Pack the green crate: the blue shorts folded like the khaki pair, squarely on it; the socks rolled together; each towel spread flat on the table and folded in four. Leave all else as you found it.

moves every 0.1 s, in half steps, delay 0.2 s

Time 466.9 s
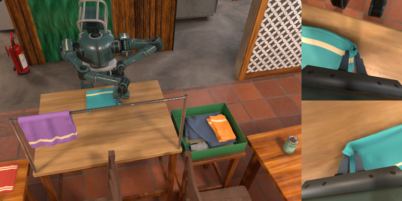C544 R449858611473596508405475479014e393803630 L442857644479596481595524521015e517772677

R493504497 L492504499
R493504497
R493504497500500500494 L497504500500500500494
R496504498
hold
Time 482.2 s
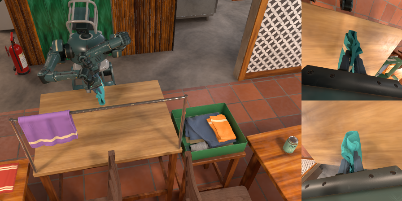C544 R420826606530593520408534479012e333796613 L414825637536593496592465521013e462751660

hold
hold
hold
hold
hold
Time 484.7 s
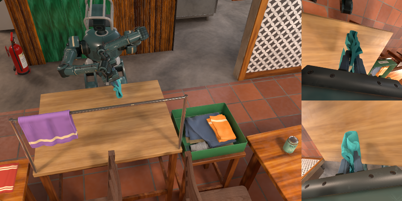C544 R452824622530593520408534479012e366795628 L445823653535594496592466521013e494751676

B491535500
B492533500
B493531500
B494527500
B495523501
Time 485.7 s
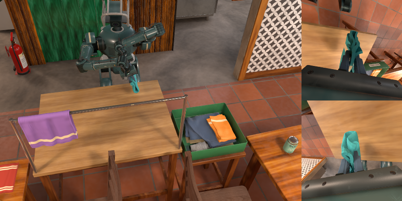C544 R477824635530593520408534479012e391795641 L470823665535594496592466521013e520751689

B500504500
B500507500
B500510500
B500513500
B499517500
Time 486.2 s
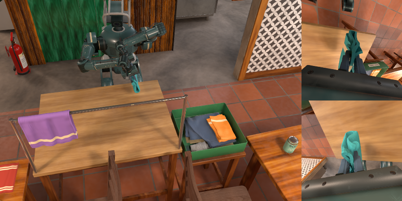C544 R480824635530593520408534479012e394795641 L473823666535594496592466521013e522751690

B499520500
B500522501
B500524501
B500527501
B499530500
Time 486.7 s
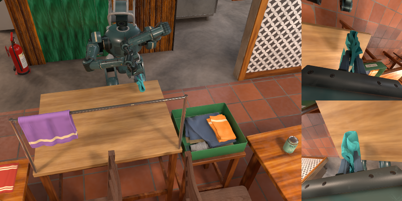C544 R490824638530593520408534479012e404795644 L483823668535594496592466521013e532751692

B500531500
B500533500
B500535501
B499537501
B499538501
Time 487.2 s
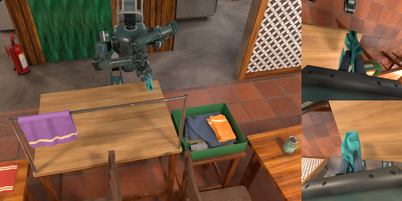C544 R506824642530593520408534479012e420795648 L499823672535594496592466521013e549751696

B499539500
B500540500
B500541501
B500541501
B499541501
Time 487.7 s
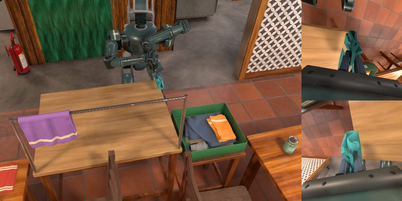C544 R527824647530593520408534478012e440795652 L520823677535594496592466521013e569751701

B499541501
B499541501
B500541500
B500540500
B500539501
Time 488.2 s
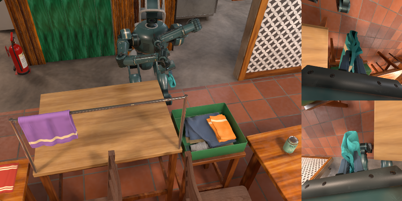C544 R548824652530593520408534478012e461795658 L541823683535594496592466522013e590751707

B499537501
B499536501
B500534500
B500533500
L500500500 B500531500
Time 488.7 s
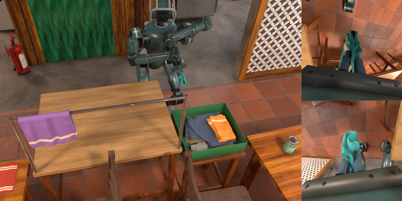C544 R567824657530593520409534478012e480795662 L560823688535594496592466522013e608751712

B499528501
B500526501
B500523501
B500521500
B500518500
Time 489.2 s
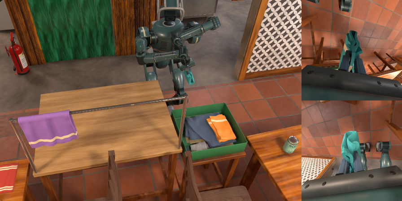C544 R581824661530593520409534478012e495795666 L574823691535594496592466522013e623751716

B500515500
B500512500
B499509500
B500506500
hold
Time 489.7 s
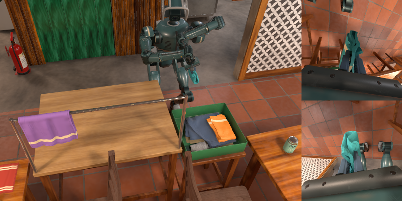C544 R588824663530593520409534478012e502795668 L581823693535594496592466522013e630751718

B507502500
B519505500
B535509500
B548512500
B554514500
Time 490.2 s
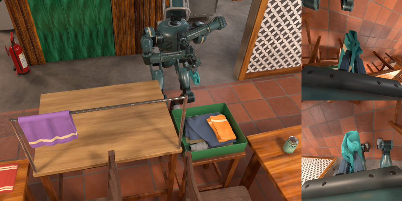C544 R592824657530593520409534478012e506795661 L585823687535593496592466522013e634751711

B554514500
B547512500
B535509500
B518505500
hold
